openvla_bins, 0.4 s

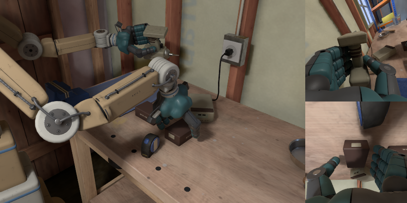R 102 83 976, 27 65 71, -70 -38 61, 104, tips 0 -67 180, 43 62 183, 14 62 183, -14 62 183, -43 62 183. L 4 -269 1239, 95 15 -26, -26 84 -48, 33, tips 0 33 180, 43 -25 184, 14 -25 184, -14 -25 184, -43 -25 184. Camera 621, -1 -87 -50

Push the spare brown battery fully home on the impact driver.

128 136 133 128 128 128 109 128 139 128 128 116 128 128 116 128 128 116 128 128 116 128 128 128 128 128 128 128 29 128 128 128 128 128 128 128 128 128 128 128 128 128 128 128
